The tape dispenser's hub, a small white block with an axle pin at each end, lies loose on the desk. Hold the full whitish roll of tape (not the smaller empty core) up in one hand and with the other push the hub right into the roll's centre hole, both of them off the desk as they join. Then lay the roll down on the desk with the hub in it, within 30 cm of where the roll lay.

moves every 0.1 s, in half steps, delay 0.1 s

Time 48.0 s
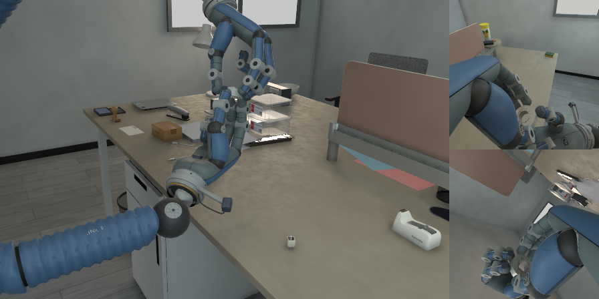C522 R505563482516409538537541583045t527540698i543611700m511610700r481568591e380612383 L506555485481587455409502542047t527462698i542390699m511388700r482433594e397477487

Lt499507500i500492501m500494500r500502511
Lt500504500i500497500m500497500
Lt500501500
hold
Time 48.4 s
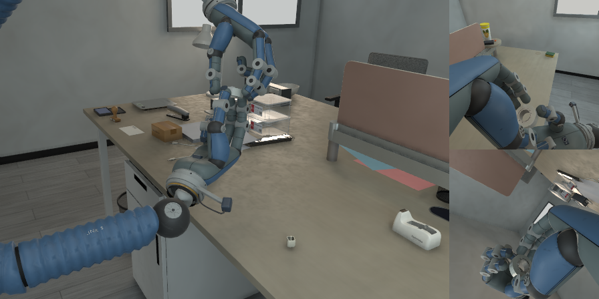C522 R505563482516409538537541583045t527539698i543610700m511610700r481568591e379612383 L506555486481587455409502542060t526468698i542382700m511382700r481435607e397477487

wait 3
L496484500510498498500
L498470502518498495500
L500454508518498493500
R494494494 L503446512
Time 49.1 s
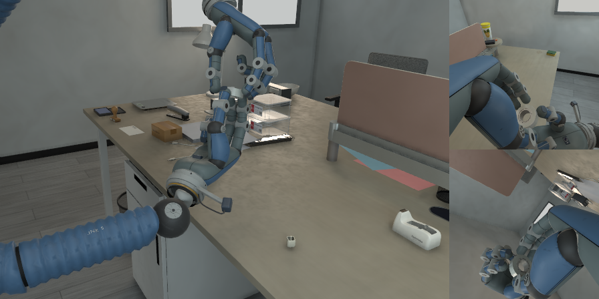C522 R505563482516409538537541583044t526539698i543610700m511609699r481568591e379612383 L506554486482589458409501541060t526468698i542382700m511382700r481435607e396476485

R491496476 L505446518
R486496453 L511450519t500495500i500504500m500505500
R480496423 L530462505t500494500i500505500m500506500
R473496401 L553476483500500500500t500494500i500505500m500506500
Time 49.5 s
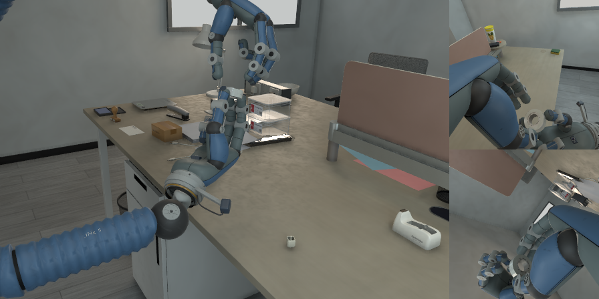C522 R504563479516409538538541583044t526539698i543610700m511609699r481568591e379614380 L508546489484591463409501541058t527467698i542383700m511383700r481435607e395475485

R470496385 L580494466502498500500t500495500i500505500m500505500
R468496375e479524403 L596512459504496500500t500500499i499500500m500501500
R468496369 L596542461506490498500t500496499i500502500m500503499r500500498
R468494369 L584568464510484494500t500498500i500502500m500501500r500501500
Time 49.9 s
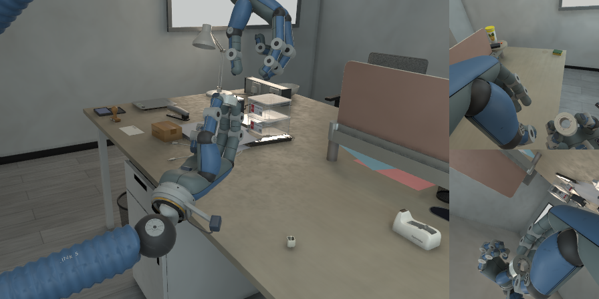C522 R500563462517409538537542583044t526539698i543610700m511609699r481568591e374621364 L519544486482592464409498541045t527461698i542389700m511390700r481435607e403482490

R466494371 L565594469514478491500t500497500m500503500r500500499
R466492373 L545608474518476491500t500493499i500504499m500504499r500500496
R468492383 L531618478518476491500t500501500i500501500m500499500r500500501
R473494395e479500441 L525624483520476493500m500498500r500500502e511554429
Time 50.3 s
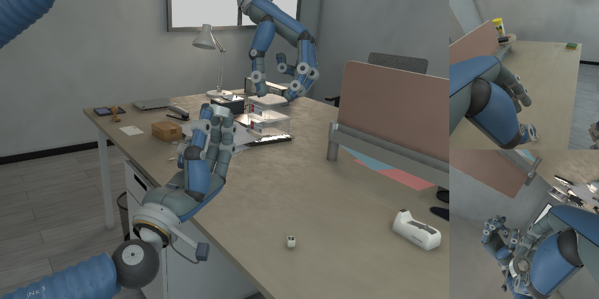C522 R495563441517409538537542583044t526539698i543610700m511609699r481568591e368625347 L533558481487594470405497532039t527457697i542392699m511393699r481435605e409492485

R478496417 L523628485520476493500
R483494437 L523628487520476495500
R488494461 L523628485520476495500
L523628485522476495500
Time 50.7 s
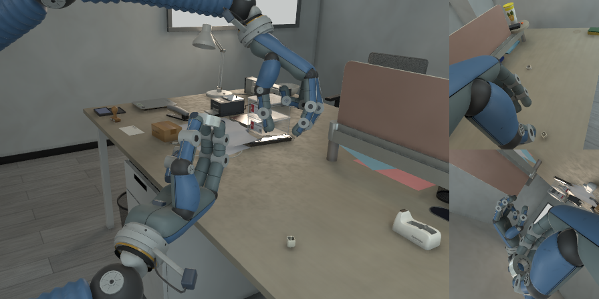C522 R491563426517409538537542583044t526539698i543610700m511609699r481568591e363625336 L538579479493597478402497519042t527459698i542392700m511391699r481435607e409499473

L523628483522478495500
L521628485522478495500
L519628485522478495500
L515628485520478493500
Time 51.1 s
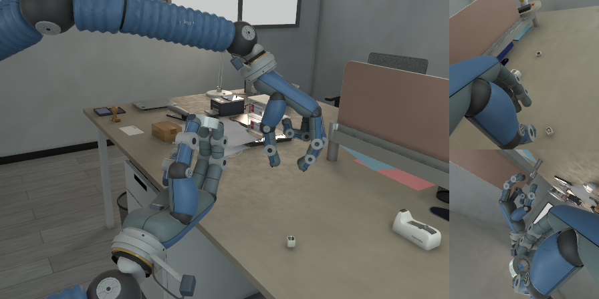C522 R491562424516409538537541583044t526539698i543610700m511609699r481568591e363625335 L543600477496599488400497505042t527459698i542392700m511391699r481435607e410512462

L511626487518482493500
L506624490514486495500
R498496498 L502612496510490496500
L498600498
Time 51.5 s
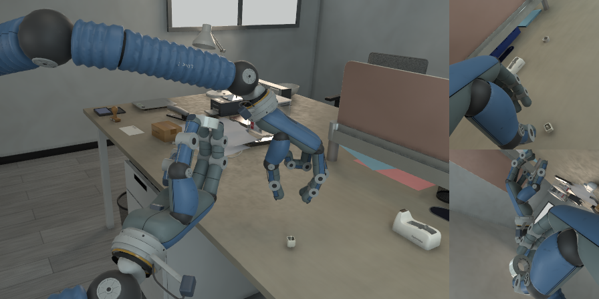C522 R491562423516409538537541583044t526539698i543610700m511609699r481568591e363625335 L546622476499600498400498494042t527459698i542392700m511391699r481435607e411527454

L496578500
L496558500
L496534500
hold
